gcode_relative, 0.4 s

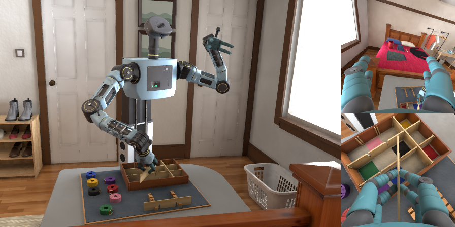R 357 -273 108, -25 48 -84, 87 49 2, 0, tips 19 -6 130, 19 8 131, -19 7 131, -19 -7 131. L 407 157 711, 79 -59 -13, -56 -80 21, 112, tips 19 66 131, 19 -66 131, -19 -66 131, -19 66 131. Base. Camera 1416 -1171 739, -69 68 -24, 69 72 4

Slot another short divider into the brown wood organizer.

T1 G91 G1 X-47.2 Y9.5 Z-2.6 A-1.2 B0.2 C16.4 S0.0
